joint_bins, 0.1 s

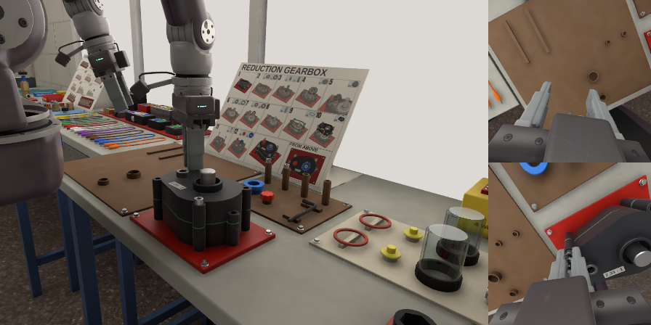R joints -15 12 35 110 -1 24 32, 362 -110 978, 0 -1 -100, -29 -96 1, 11. L joints 9 -5 35 119 35 22 -77, 373 193 1047, 25 -17 -95, -59 -80 -1, 57. Torso joints 774. Base. Camera 13 -607 1168, 66 69 -30, 73 -69 3

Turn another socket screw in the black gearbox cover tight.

128 129 128 127 129 130 169 0 128 128 128 128 128 128 128 154 128 128 128 128
